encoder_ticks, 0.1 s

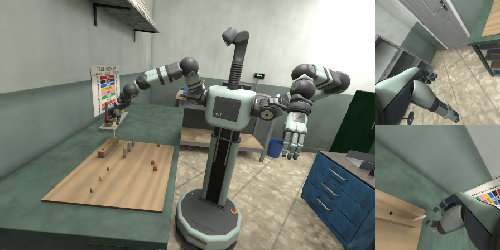R joints 128 -11 -52 99 -12 -29 73, 467 -494 134, 0 0 -100, -2 -100 0, 13, tips 13 21 105, 13 57 106, 5 36 62, -8 34 55. L joints 152 49 50 110 65 -8 -33, 505 268 242, 0 0 -100, -100 0 0, 81, tips 13 10 103, 18 -89 104, 3 -89 105, -11 -90 102. Torso joints 706. Base. Camera 1077 158 455, -87 -35 -34, -41 91 11
3506,1919,1456,3173,1907,1720,2881,13,13,21,105,13,57,106,5,36,62,-8,34,55,3772,2605,2622,3299,2793,1957,1675,81,13,10,103,18,-89,104,3,-89,105,-11,-90,102,706,0,0,2048

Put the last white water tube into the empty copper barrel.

3497,1917,1467,3170,1912,1725,2892,13,13,21,105,13,57,106,5,36,62,-8,34,55,3773,2606,2622,3301,2793,1957,1676,81,13,10,103,18,-89,104,3,-89,105,-11,-90,102,706,0,0,2048
